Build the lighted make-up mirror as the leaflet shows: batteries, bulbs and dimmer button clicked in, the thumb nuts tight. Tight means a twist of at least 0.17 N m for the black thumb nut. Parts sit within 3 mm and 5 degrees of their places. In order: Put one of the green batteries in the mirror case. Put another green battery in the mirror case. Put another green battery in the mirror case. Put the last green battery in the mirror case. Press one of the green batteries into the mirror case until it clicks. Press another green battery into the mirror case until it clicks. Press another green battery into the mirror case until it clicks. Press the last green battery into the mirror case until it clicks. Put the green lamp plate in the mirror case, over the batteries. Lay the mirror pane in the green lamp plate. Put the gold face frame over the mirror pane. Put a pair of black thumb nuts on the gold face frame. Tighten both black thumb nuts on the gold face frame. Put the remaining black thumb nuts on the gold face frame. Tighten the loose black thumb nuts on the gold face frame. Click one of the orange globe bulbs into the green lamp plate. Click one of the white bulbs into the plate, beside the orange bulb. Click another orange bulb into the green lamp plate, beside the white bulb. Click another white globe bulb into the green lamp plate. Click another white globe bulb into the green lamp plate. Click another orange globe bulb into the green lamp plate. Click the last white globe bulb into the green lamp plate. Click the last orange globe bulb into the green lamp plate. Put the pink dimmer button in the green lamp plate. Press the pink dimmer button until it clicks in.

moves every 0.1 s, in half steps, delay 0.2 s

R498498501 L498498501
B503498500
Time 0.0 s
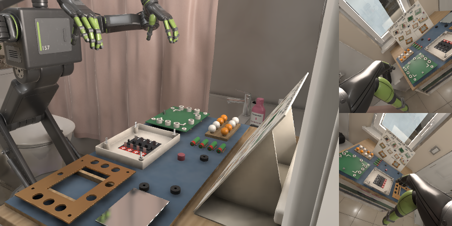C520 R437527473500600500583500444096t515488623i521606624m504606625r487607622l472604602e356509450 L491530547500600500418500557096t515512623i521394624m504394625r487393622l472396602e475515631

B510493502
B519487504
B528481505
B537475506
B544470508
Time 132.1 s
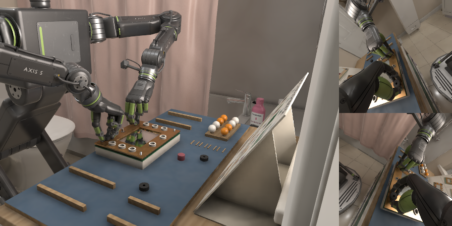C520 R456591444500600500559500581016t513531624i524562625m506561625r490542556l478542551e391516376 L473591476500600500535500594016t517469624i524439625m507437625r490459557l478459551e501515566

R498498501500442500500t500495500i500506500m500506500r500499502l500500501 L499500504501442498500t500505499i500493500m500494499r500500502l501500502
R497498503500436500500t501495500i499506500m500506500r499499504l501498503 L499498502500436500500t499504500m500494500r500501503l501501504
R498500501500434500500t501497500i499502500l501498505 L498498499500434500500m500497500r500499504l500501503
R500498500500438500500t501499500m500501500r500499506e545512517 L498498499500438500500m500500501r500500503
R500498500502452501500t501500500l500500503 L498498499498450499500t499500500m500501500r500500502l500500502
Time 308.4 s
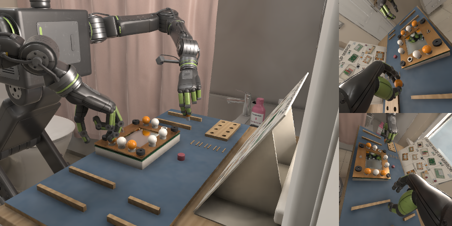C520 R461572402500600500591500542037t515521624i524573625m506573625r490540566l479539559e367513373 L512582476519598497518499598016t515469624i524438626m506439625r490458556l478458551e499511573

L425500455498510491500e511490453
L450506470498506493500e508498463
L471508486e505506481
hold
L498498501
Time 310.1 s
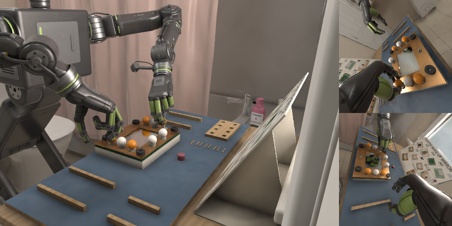C520 R461572402500600500591500542037t515521624i524573625m506573625r490540566l479539559e367513373 L496585466521598495524500597016t515469624i524438626m506439625r489458556l478458551e501509562

L511502499505500526500
L506500502503500518500
hold
hold
L498498501
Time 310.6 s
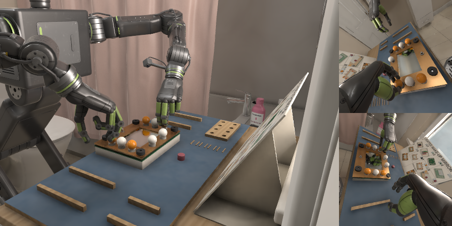C520 R461572402500600500591500542037t515521624i524573625m506573625r490540566l479539559e367513373 L498587465500600500525500597016t515469624i524438626m506439625r489458556l478458551e502513560

L498500501
L499508502
L499516502e502504494
L499522502e502506494
L499530504e502512492
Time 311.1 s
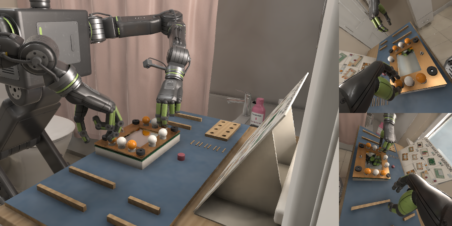C520 R461572402500600500591500542037t515521624i524573625m506573625r490540566l479539559e367513373 L498587465500600500525500597016t515469624i524438626m506439625r489458556l478458551e502514560

L499536504t503477492i498513496m500510496r500499500
L498542506t503476492m500510496
hold
L498540506i498512496
Lm499510496
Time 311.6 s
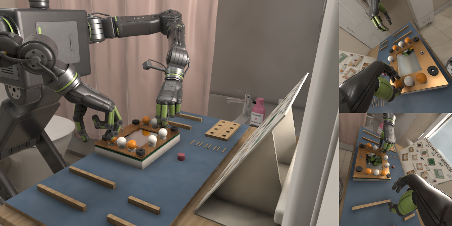C520 R460571403500600500591500542037t515521624i524573625m506573625r490540566l479539559e368513373 L498588465501600499524501597016t515471624i524439625m506441624r490457556l478458551e503514559

hold
L498536506
L498522506
L498504506
L498496506t503477492i498511496m500509496
L498488506
hold
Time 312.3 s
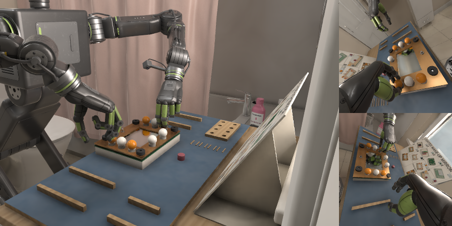C520 R461572402500600500591500542037t515521624i524573625m506573625r490540566l479539559e367513373 L498588465501600500525500597016t515471624i524439625m506440625r490457556l478458551e503514559

L497490503t502479493i497512496
hold
hold
L497488503t501485496i498510497m500508496
L498486501t500495499i500503499m500503499
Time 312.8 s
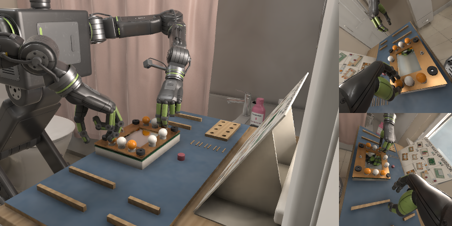C520 R461572402500600500591500542037t515521624i524573625m506573625r490540566l479539559e367513373 L498587465500600500525500597016t515469624i524438626m506439625r490457556l478458551e502514560

L498480501t500502500i500499500m500499500
L498476501t500504500i500497500m500497500
L501476496t500506500i500493500m500493500
L507478483500496500500t500509500i500490500m500489500r500500503l500501501e501484482
L518484457500490500500r500502506l501502505e503482457
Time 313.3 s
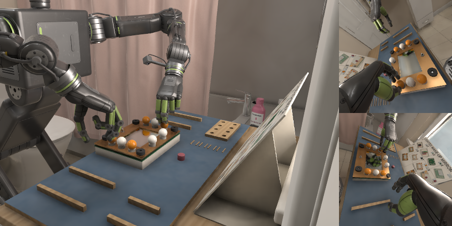C520 R461572402500600500591500542037t515521624i524573625m506573625r490540566l479539559e367513373 L498584465500600500525500597020t515471624i524436626m506437626r490457556l478458551e502513560

L529494433500484500500r500501504l500502504
L532500420500482500500t500502501r500502506l501502504
L534498414498480499500l501501503
L534500414498480499500
L532510422499482498500r500500502l500500502e492510415
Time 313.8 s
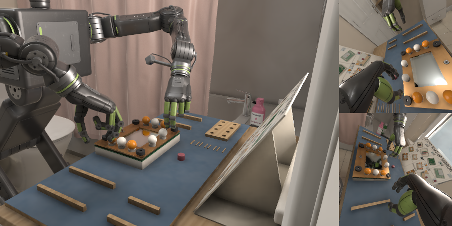C520 R461572402500600500591500542037t515521624i524573625m506573625r490540566l479539559e367513373 L504582449500600501513499599037t515479624i524427626m506427625r490459563l478461556e503510548

L524536444499488498500e492518431
L514558471499492498500l500500501e495532457
L507558491l500499501
L502542501
L499518504
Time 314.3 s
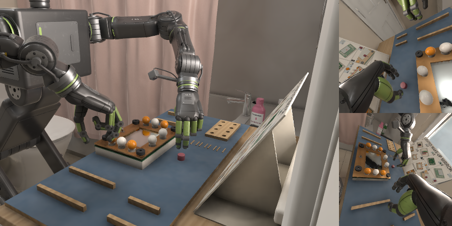C520 R461572402500600500591500542037t515521624i524573625m506573625r490540566l479539559e367513373 L510591433500600500500500600037t515480625i524427626m506427626r490459566l478462559e502515529

L499504504500500500500
hold
hold
L497506503t500494500i499506500m500505500
L497514503
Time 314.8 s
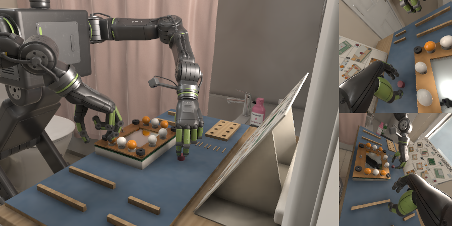C520 R461572402500600500591500542037t515521624i524573625m506573625r490540566l479539559e367513373 L511595433500600500500500600037t515480625i524427626m506427626r490459566l478461559e502519528

L497518503t500494500i500506500m500505500
L499514502t500495500i500506500m500505500
L499510502t500495500i500506500m500505500
L499506502t500495500i500506500m500506500
Lt500494500i500506500m500506500
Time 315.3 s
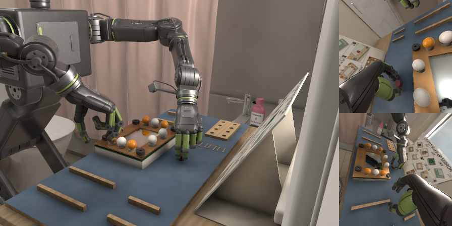C520 R461572402500600500591500542037t515521624i524573625m506573625r490540566l479539559e367513373 L510599433500600500500500600020t515471625i524437626m506435626r490460566l478461559e501521527

Lt500499500i500501500m500506500
Lt501494498i499504499m500502499l501500500
Lt502486495i499507497m500505497r500500497l501500498
Lt502480493i498510496m500507495
L497498503r500500497l501500497
L497494503i498510497m500508497r500500497
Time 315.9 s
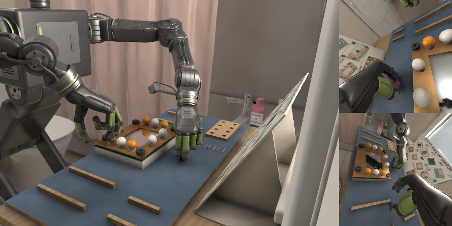C520 R461572402500600500591500542037t515521624i524573625m506573625r490540566l479539559e367513373 L510599433500600500500500600014t515469624i524440626m506439625r490459565l479461558e501522527

L499486502m500509497l501500498
L499466502t502481494r500500497l500500498
L497448503i498511496l500500498e500470506
L487428509499502502500r500499497l500500498e500456515
L470420519500504506500t503480493m499510496r500499497l500499498e501452527
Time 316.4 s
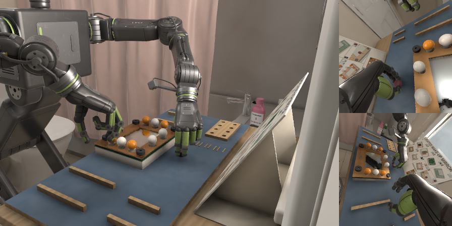C520 R461572402500600500591500542037t515521624i524573625m506573625r490540566l479539559e367513373 L510593434500600500500500600014t515468624i524440626m506438625r490460560l479461554e502518528

L443442534499506510500l500499498e503462536
L420478551501508513500e504476547
L408496556500510515500t503479493r500499498l500499499e504488547
L406498555500512515500e503492542
L406500555502512517500e502496538
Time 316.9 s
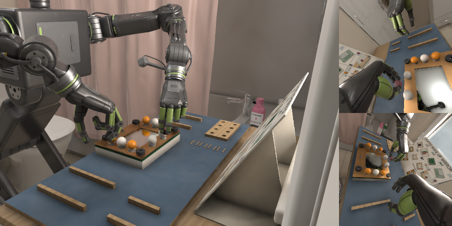C520 R461572402500600500591500542037t515521624i524573625m506573625r490540566l479539559e367513373 L496582442493600501506500600013t515468624i524440626m506439625r490459557l478459552e502509537

L408498556502512517500e501494535
L410500554502510515500
L416502548503510513500
L445512533502506509500
L475524516501504504500
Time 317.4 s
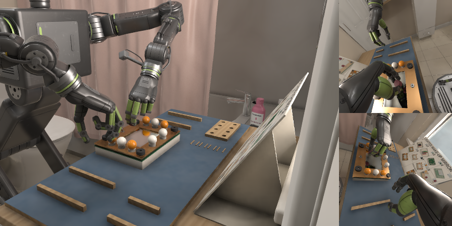C520 R461572402500600500591500542037t515521624i524573625m506573625r490540566l479539559e367513373 L471582457480598503516500599013t515468624i524440626m506439625r490458556l478459551e502506547

L492518506
L497506503501500502500
hold
hold
L500502500498500499500
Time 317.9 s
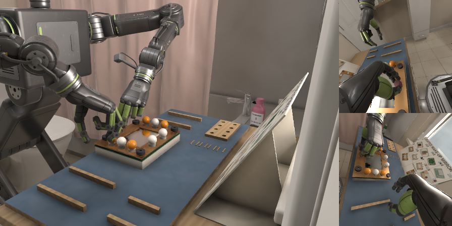C520 R461572402500600500591500542037t515521624i524573625m506573625r490540566l479539559e367513373 L466586460476597505518500598013t515468624i524440626m506439625r490458556l478459551e503508548

L500508500
L500510500
L499508502
L497506503
L495502503e498494491
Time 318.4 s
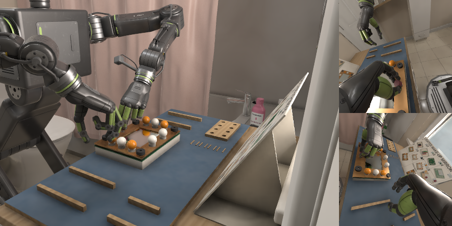C520 R461572402500600500591500542037t515521624i524573625m506573625r490540566l479539559e367513373 L466588459476597504518500598013t515468624i524440626m506439625r490458556l478459551e503509547

L493502504
L493504504501500498500
L493502504498500491500
L493500504496500484500e494474486
L493500504498500479500e497486489
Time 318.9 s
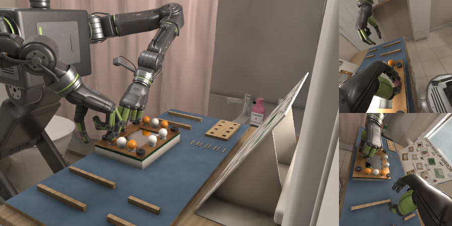C520 R461572402500600500591500542037t515521624i524573625m506573625r490540566l479539559e367513373 L465589460479598504518500598013t515468624i524440626m506439625r490458556l478459551e502506545

L493500502496500476500
L495502503496500478500
L497504503497500481500
L498500501497500489500
L499498502
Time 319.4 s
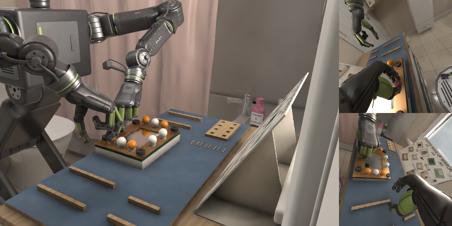C520 R461572402500600500591500542037t515521624i524573625m506573625r490540566l479539559e367513373 L464590460497600501518500598013t515468624i524440626m506439625r490458556l478459551e502505544

hold
hold
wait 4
L501500502
hold
hold
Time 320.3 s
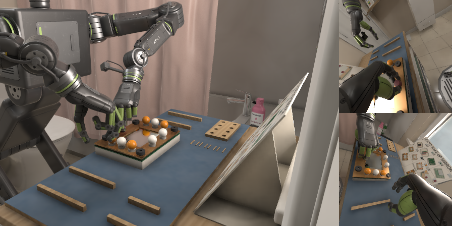C520 R461572402500600500591500542037t515521624i524573625m506573625r490540566l479539559e367513373 L464590460500600500518500598013t515468624i524440626m506439625r490458556l478459551e502507544

L501498502t501485495i498509497m500507497r500499500
L501496502t500495499i499503499m500502499
L501490502t500501500i500499500m500499500r500501500
L502484501t500503500i500497500m500497500r500501500
L500480500t500505500i500495500m500495500
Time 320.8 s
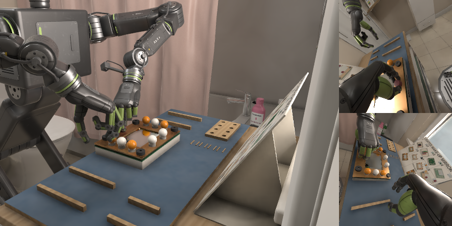C520 R461572402500600500591500542037t515521624i524573625m506573625r490540566l479539559e367513373 L465589460500600500518500598015t515469625i524439626m506438625r490457556l478459551e502506544

L499480502t500505500i500493500m500494500r500500503l500501501
L497486503t500503500i500496500m500497500r500501504l501502505
Lr500501507l500501504
Ll500501503
Lr500500504l500500502
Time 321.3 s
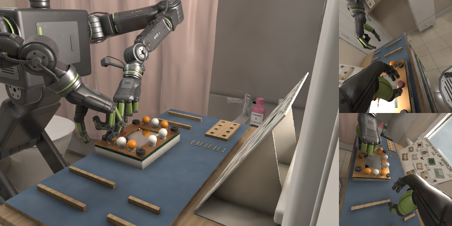C520 R461572402500600500591500542037t515521624i524573625m506573625r490540566l479539559e367513373 L465586459500600500518500598027t515474625i524432626m506432626r490459559l478460553e502503545

Lt500494500i500507500m501505500r500500503l501501504
L499498502
L499496502i500507500m500505500
Lt500495500i499507500m500506500
L499498502t500495500i499507500m500506500
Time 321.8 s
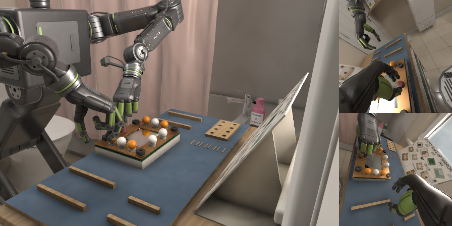C520 R461572402500600500591500542037t515521624i524573625m506573625r490540566l479539559e367513373 L465586459500600500518500598018t515470625i524437626m507436626r490460566l479461559e502503545

L499500502t500495500i500507500m500506500
L499502502t500495500i500506499m500506500
L499506504t500495500m500506500
L499510504t500495500m500505500
L499514502t500498499i500501500m500501499
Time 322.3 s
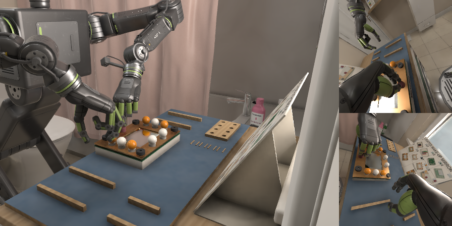C520 R461572402500600500591500542037t515521624i524573625m506573625r490540566l479539559e367513373 L465586459500600500518500598000t515462625i524448626m506446626r490460566l479461559e502504544

L499518502t500493497i499504499m500503498r500500499l500499499e502512492
L501526504t501485495i498506498m499506497r500500497l500499498e504518495
L503532505t502484494i498507497l501500497e503524490
L503532505t501489497i500503499m500502500r500500497l500500497
L502530507t502490497r499500497
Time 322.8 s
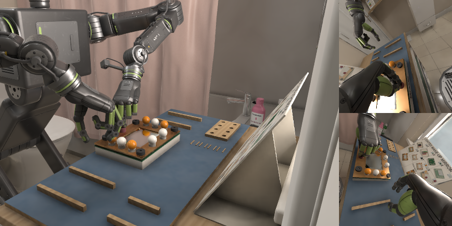C520 R461572402500600500591500542037t515521624i524573625m506573625r490540566l479539559e367513373 L464587459500600498518501598000t514462625i523451625m506451624r490460565l479461558e502505544

L502500501500500500500r499499498l500499499
hold
hold
Lt501490497i499502499
Lt501489497m499502499
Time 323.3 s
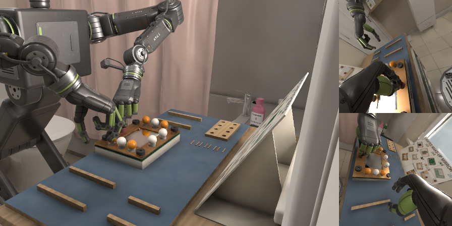C520 R461572402500600500591500542037t515521624i524573625m506573625r490540566l479539559e368513373 L465587458500600498518502598000t515461625i524452625m506452625r490459561l479460555e502505544

L499500502t501489496m499503498l500500499
Lt501488496i499504499r500499499
L499498502t501488496
L498494506502500501500t501495497i499499499m501498499r500500501l501500501
L498490508t500508500i500489501m501488501r500502503l501501502
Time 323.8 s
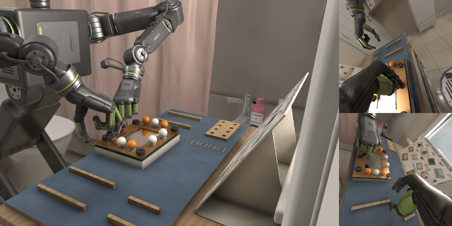C520 R461572402500600500591500542037t515521624i524573625m506573625r490540566l479539559e367513373 L465587459500600498518502598000t515458624i524451625m506451624r490459561l478460555e502505544

L496490505502500501500t500516500i501482500m501482501r500502504l500501504
L499492504t500516501i501487499m500484501l500501504
Li500489499r500500502l500500502
Lr500500502l500500501
L499502504
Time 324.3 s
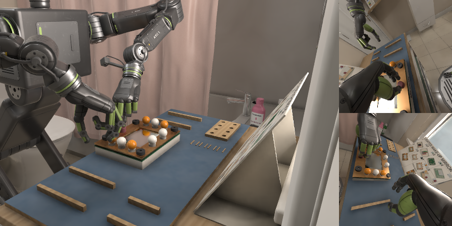C520 R461572402500600500591500542037t515521624i524573625m506573625r490540566l479539559e367513373 L465585459500600500518500598020t515471624i524437625m507435625r490460564l478461558e501502544

L499508504
L498514501
L499516502
L499514504
L499510504
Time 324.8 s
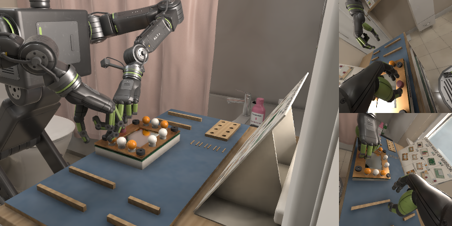C520 R461572402500600500591500542037t515521624i524573625m506573625r490540566l479539559e367513373 L465587459499600500518500598028t515475624i524432625m506432625r490460566l478461559e502504544

L499504504
hold
hold
hold
Lt500495500i500504500m500505500
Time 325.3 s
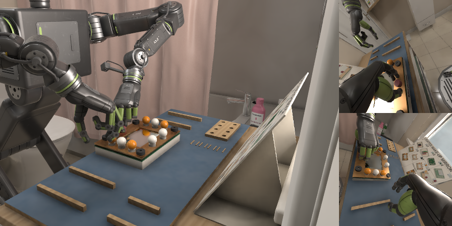C520 R461572402500600500591500542037t515521624i524573625m506573625r490540566l479539559e367513373 L465590460500600500518500598029t515475624i524432625m506432625r490460566l478461559e502507544

hold
Lt500495500i500504500m500505500
Lt500496500i500504500m500505500
Lt500496500i500504500m500502500
Lt500496500i500505500m500499500
Lt500496499i499502500m500503499r500499500
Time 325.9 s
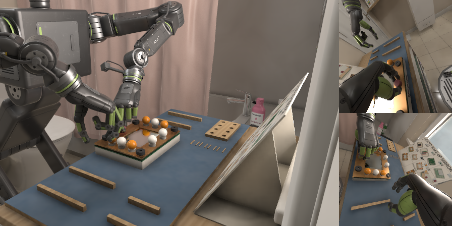C520 R461572402500600500591500542037t515521624i524573625m506573625r490540566l479539559e367513373 L465590460500600500518500598017t515469625i524437626m506437626r490460566l478461559e502507544

Lt501489496i499504498m500507497r500499498l501499498
Lt501487496i499506498m500509497r500500497
Li499506498m499507497r500500497l501499497
Lt501487496i499507498m499508497r500500497
L499496502r500500497l500500498
L499494502r500500497l500500498
L499492502
